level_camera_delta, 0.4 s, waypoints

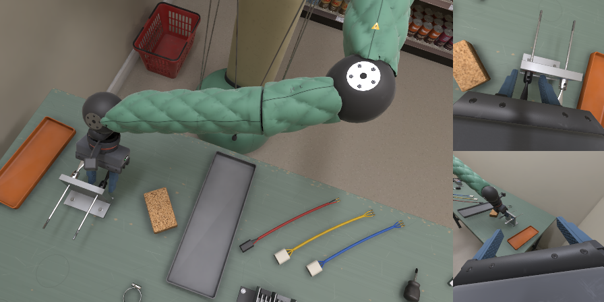R -504 486 612, 27 23 -94, -85 -40 -34, 110. L -228 765 244, -16 87 -47, -95 -1 32, 44. Camera 847, 10 91 41, 99 -11 0

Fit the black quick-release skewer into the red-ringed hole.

R500500500500500500500 L511443535
